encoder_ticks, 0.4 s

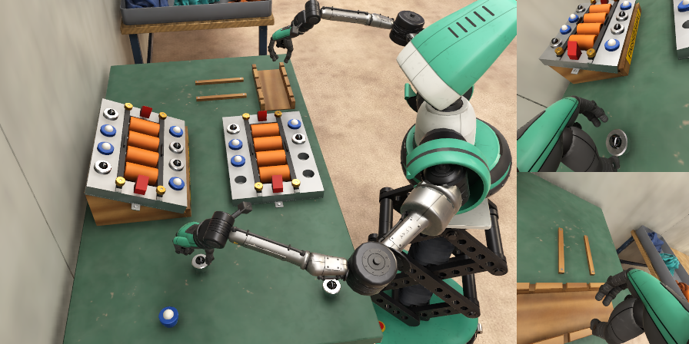R joints 113 76 -91 94 72 -69 36, 583 -441 140, 0 0 -100, 96 -27 0, 27, tips 14 25 124, 24 68 126, 6 67 126, -10 40 65, -21 39 59. L joints 80 62 -57 70 92 -65 -28, 630 406 64, 1 0 -100, -87 50 -1, 55, tips 15 -12 124, 24 -81 126, 6 -82 126, -10 -40 66, -21 -39 60. Torso joints 188. Base. Camera 319 1083 1061, 16 -70 -70, -98 -22 0
3329,2917,1015,3118,2871,1260,2456,27,14,25,124,24,68,126,6,67,126,-10,40,65,-21,39,59,2953,2753,1399,2850,3098,1303,1733,55,15,-12,124,24,-81,126,6,-82,126,-10,-40,66,-21,-39,60,188,0,0,2048

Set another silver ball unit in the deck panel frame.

3329,2917,1015,3118,2871,1261,2456,27,14,25,124,24,68,126,6,67,126,-10,40,66,-21,39,59,2910,2752,1396,2852,3095,1346,1722,55,15,-12,124,24,-81,126,6,-82,126,-10,-41,66,-22,-39,59,188,0,0,2048
